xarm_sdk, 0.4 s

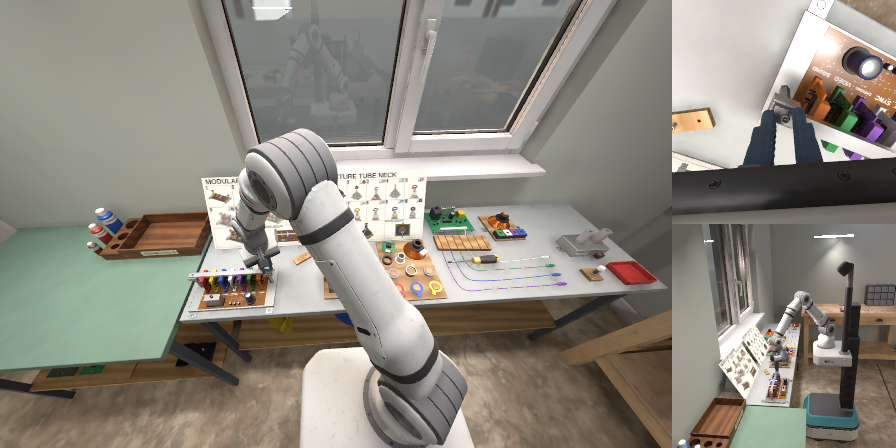R 443 363 104, 0 0 -100, -50 87 0, 15. Base. Camera 4 146 771, 69 -4 -72, -5 -100 0
arm.set_servo_cartesian([443.0, 363.2, 103.5, 180.0, 0.1, -150.0])
arm.set_gripper_position(114)
base.move(0.0, 0.0, 0.0)

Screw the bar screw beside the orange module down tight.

arm.set_servo_cartesian([443.0, 363.5, 103.3, 180.1, 0.1, -167.2])
arm.set_gripper_position(0)
